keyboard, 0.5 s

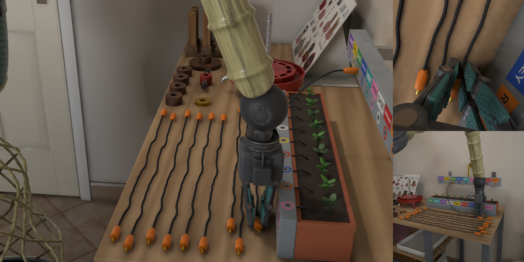R 119 622 882, 0 100 0, 100 0 -3, 13. Base. Camera 642, 0 45 89, 100 0 0

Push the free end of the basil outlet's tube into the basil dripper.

> a14 r139 w10 i1 e2 x13
